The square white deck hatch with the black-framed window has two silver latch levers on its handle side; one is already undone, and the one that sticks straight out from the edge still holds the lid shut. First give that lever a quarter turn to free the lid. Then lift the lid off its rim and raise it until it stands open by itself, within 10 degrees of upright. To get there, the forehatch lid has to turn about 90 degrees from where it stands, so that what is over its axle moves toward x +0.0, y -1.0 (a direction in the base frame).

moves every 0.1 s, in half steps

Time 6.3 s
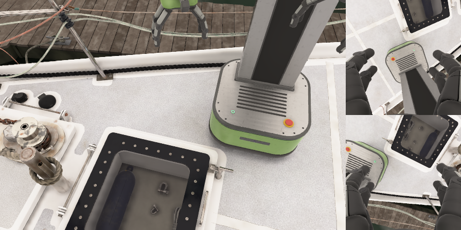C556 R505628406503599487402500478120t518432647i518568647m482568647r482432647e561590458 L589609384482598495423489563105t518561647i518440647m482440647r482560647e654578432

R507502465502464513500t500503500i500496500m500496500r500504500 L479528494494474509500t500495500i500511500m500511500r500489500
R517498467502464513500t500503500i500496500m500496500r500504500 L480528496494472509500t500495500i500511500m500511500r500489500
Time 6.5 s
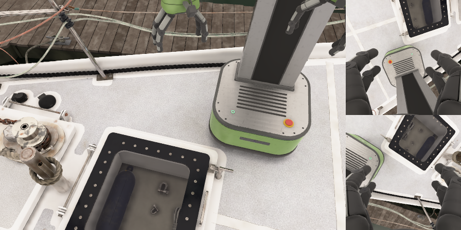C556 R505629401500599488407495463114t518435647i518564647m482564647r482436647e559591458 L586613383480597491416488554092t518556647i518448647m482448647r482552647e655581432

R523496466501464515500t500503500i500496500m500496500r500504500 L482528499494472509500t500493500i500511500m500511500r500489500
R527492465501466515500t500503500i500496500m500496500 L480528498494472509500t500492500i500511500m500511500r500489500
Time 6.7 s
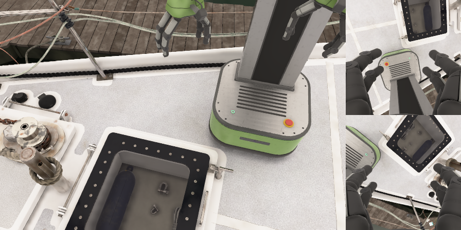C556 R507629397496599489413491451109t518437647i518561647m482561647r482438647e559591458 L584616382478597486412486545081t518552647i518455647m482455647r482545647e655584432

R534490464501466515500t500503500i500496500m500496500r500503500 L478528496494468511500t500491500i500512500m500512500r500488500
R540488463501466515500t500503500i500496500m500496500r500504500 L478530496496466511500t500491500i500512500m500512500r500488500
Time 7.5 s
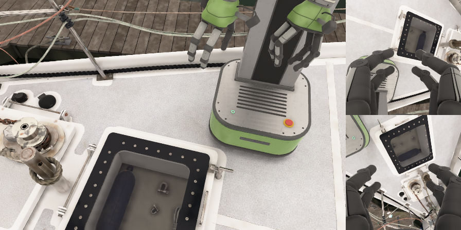C556 R524623383481597488446479418092t518444647i518552647m482552647r482447647e557590459 L573629379473591469404472500035t518527647i518476647m482476647r482524647e657591432

R539484479500474512500t500504500i500496500m500496500r500504500 L473534493499466516500t500490496i500518494m500518494r500482494
R536484484500476512500t500504500i500496500m500496500r500504500 L471536492499466516500t500497499i500503499m500503499r500497499
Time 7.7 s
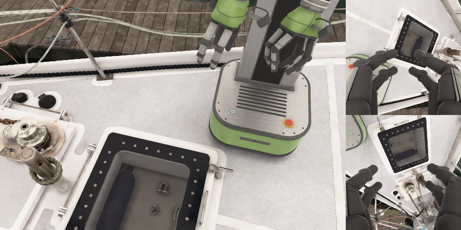C556 R528622381478596486455477414087t518447647i518550647m482550647r482449647e557590460 L570633378472590466406467488022t518524645i518485644m482485644r482515644e656592432

R531484490502476513500t500503500i500496500m500496500r500504500 L469538492499464514500t500491498i500509497m500509497r500491497
R524486494502478509500t500503500i500496500m500496500r500504500 L473534493500470512500t500501502i500491503m500491503r500509503
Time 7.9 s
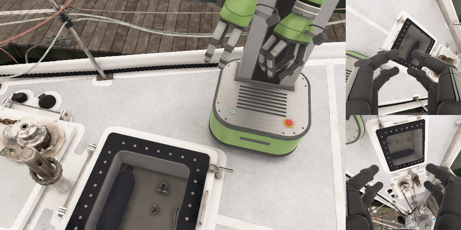C556 R531620380474595485464476410083t518449647i518548647m482548647r482451647e557590460 L567637377472588462410462477019t518521645i518486644m482486644r482514644e655594431

R515488499501484506500t500503500i500496500m500496500r500504500 L479526494498478510500
R508492500500492502500t500504500i500496500m500496500r500504500 L489516496499488506500
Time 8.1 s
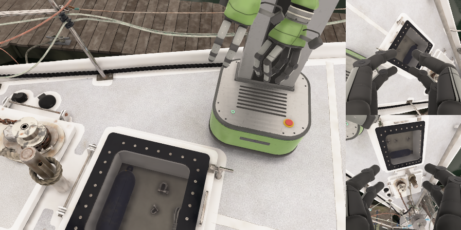C556 R532619380474595484469475408079t518451647i518546647m482546647r482453647e557589460 L565640376473587460413460471027t518523646i518479646m482479646r482521646e653594430

Rt500504500i500496500m500496500r500504500
R502498500500498500500t500504500i500495500m500495500r500504500
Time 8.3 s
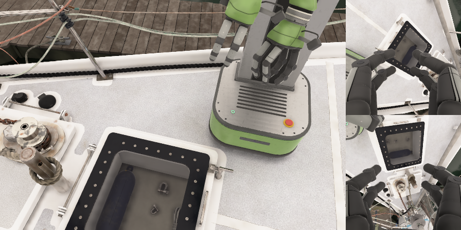C556 R532619380474595483469475408074t518454647i518543647m482543647r482456647e556589460 L565640376472587460414459470029t518523647i518478647m482478647r482522647e653594430

Rt500503500i500495500m500495500r500505500 Li500499500m500499500r500501500
Rt500503500i500495500m500495500r500505500
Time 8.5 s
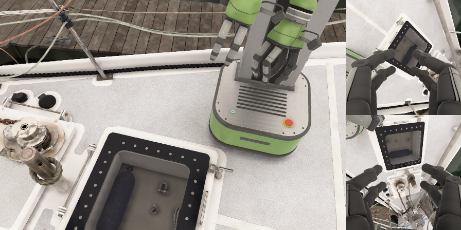C556 R532619380474595483470475408069t518455647i518540647m482540647r482458647e556589460 L565640376472587460414459470030t518523647i518477647m482477647r482523647e653594430

Rt500504500i500495500m500495500r500505500
Rt500504500i500495500m500495500r500505500
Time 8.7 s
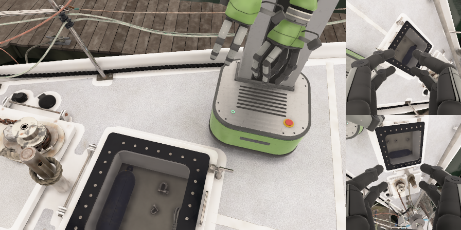C556 R532619380474595483470475408064t518458647i518538647m482538647r482461647e556589460 L565640376472587460414459470030t518523647i518477647m482477647r482523647e653594430

R502498502t500505500i500495500m500495500r500505500 L502500502
Rt500505500i500495500m500495500r500505500
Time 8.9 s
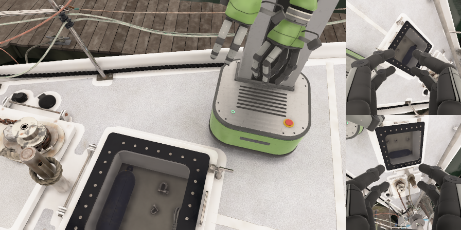C556 R532619380474595483470475408060t518460647i518536647m482536647r482463647e556589461 L565640376472587460414459470030t518523647i518477647m482477647r482523647e653594430

Rt500505500i500495500m500495500r500505500
Rt500505500i500494500m500494500r500505500 L502498500
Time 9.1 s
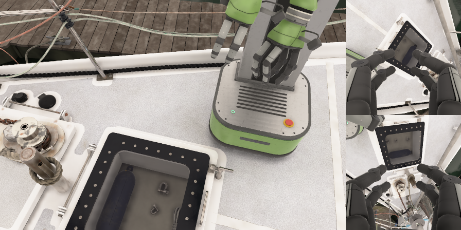C556 R532619380474595483470475408052t518464647i518532647m482532647r482467647e556589461 L565640376472587460414459470030t518523647i518477647m482477647r482523647e653594430

Rt500505500i500494500m500494500r500506500
Rt500505500i500494500m500494500r500506500
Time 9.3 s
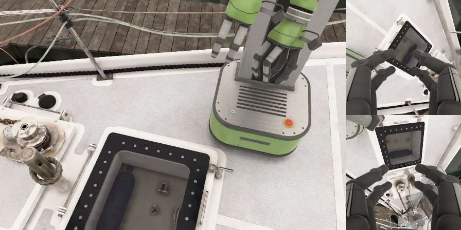C556 R532619380474595483470475408047t518466647i518529647m482529647r482469647e556589461 L565640376472587460414459470030t518523647i518477647m482477647r482523647e653594430

Rt500506500i500494500m500494500r500506500
R500502502t500506500i500494500m500494500r500506500 L500502502
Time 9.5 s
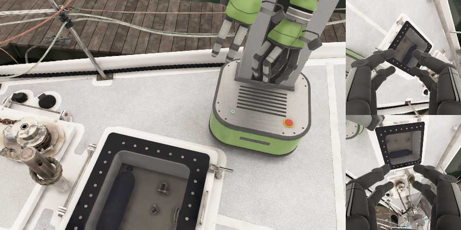C556 R532619380474595483470475408041t518469647i518526647m482526647r482473647e557589461 L565640376472587460414459470030t518523647i518477647m482477647r482523647e653594430

R500508502t500506500i500494500m500494500r500506500e500504502 L500508502e500510500
R502518500t500506500i500494500m500494500r500506500e500514500 L502518502e500520500
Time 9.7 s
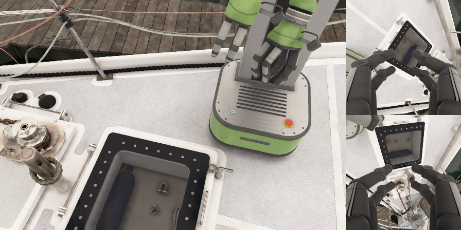C556 R532620380474595483470475408031t518474647i518522647m482522647r482477647e557589461 L565641377472587460414459470030t518523647i518477647m482477647r482523647e653595430

R502528500t500506500i500494500m500494500r500506500e500528500 L502528500e500530500
R502536502t500506500i500494500m500494500r500506500e500536500 L502536500e500536500
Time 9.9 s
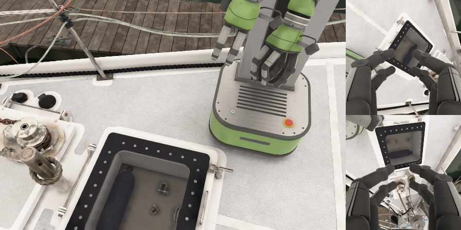C556 R532623380474595483470475408024t518478647i518518647m482518647r482480647e557592461 L565645376472587460414459470030t518523647i518477647m482477647r482523647e653598430

R500544502t500506500i500494500m500494500r500506500e500540502 L500542500e500540500
R500550502t500506500i500494500m500494500r500506500e500544502 L500550500e500542500
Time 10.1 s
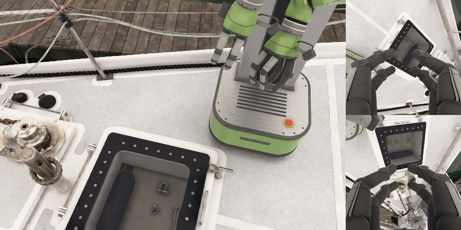C556 R532628380474595483470476408017t518482647i518515647m482515647r482484647e557596461 L565649376472587460414459471030t518523647i518477647m482477647r482523647e653602430

R500550500t500506500i500494500m500494500r500506500e500546502 L500550500e500542500
R502542500t500506500i500494500m500494500r500506500e500544500 L502544502e502542500
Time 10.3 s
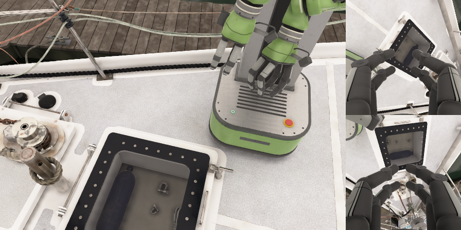C556 R532634380474595483470475408010t518486647i518511647m482511647r482487647e557601461 L565655376472587460414459470030t518523647i518477647m482477647r482523647e653606430

R502540500t500506500i500494500m500494500r500506500e500542500 L502538502e500542500
R502540502t500506499i500494499m500494499r500506499e500542500 L502540502e500544500
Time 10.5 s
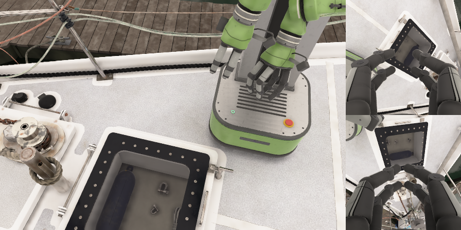C556 R532638380474595483470475408003t518489647i518508647m482508647r482491647e557605461 L565659377472587460414459470030t518523647i518477647m482477647r482523647e653611430

R502542502t500506499r500506499e500542500 L502542500e500544500
R502540502t500505500e500542500 L500540500e500544500
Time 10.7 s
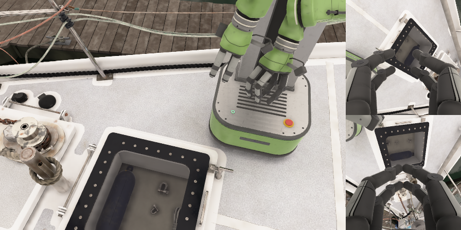C556 R532642380474595483470475408000t518492647i518506647m482506647r482493647e557610461 L565663376472587460414459470030t518523647i518477647m482477647r482523647e653615430

R502542500t500502499i500496498m500496498r500504498e500542500 L500542500e500542500
R500542500t500507497i500488495m500488495r500511495e500542498 L500542500e500542500
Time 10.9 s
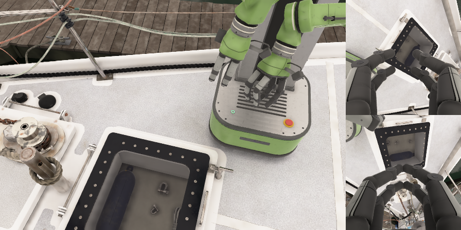C556 R532647380474595483470475408000t518493647i518506647m482506647r482493647e557614461 L565668376472587460414459470030t518523647i518477647m482477647r482523647e653620430

R500540500t500503498i500492497m500492497r500507497e500542498 L502540502e500542500
R500542502r500506498e500542500 L502540502e500542500
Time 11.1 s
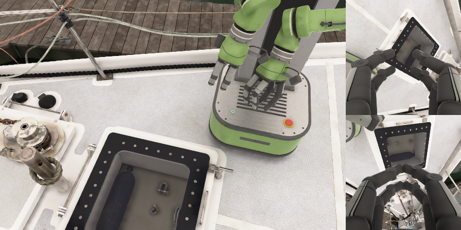C556 R532651380474595483470475408000t518493646i518505647m482505647r482493647e557618461 L565672376472587460414459470030t518523647i518477647m482477647r482523647e653624430

R502542502i500494498e500542500 L502542500e500542500
R502540500m500494498e500542500 L500542500e500542500
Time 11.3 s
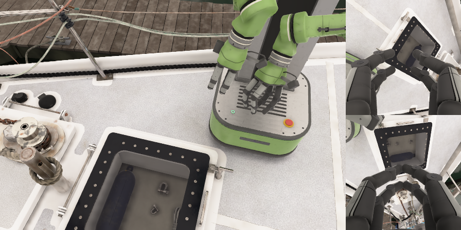C556 R532655380474595483470475408000t518492647i518505647m482505647r482493647e557623461 L565677376472587460414459470030t518523647i518477647m482477647r482523647e653628430

R502538500i500495498e500542498 L500540500e500542500
R500542500r500506497e500542500 L500542502e500542500
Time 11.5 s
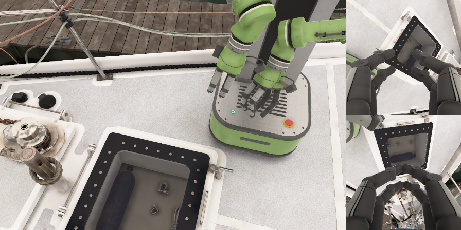C556 R532660380474595483470475408000t518492647i518505647m482506647r482493647e557627461 L565681376472587460414459470030t518523647i518477647m482477647r482523647e653633430

R500542502m500494497e500542500 L502542500e500542500
R502540502t500503498e500542500 L502540500e500542500
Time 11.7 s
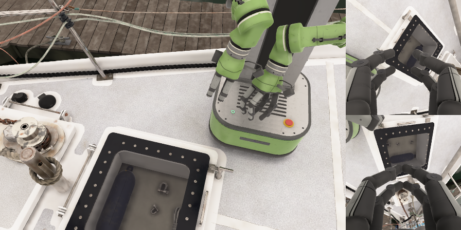C556 R532664380474595483470475408000t518492647i518505647m482505647r482493647e557631461 L565685376472587460414459470030t518523647i518477647m482477647r482523647e653637430

R502540500r500505497e500542500 L502540500e500542500
R502540500m500495498r500505498e500542500 L500540502e500542500
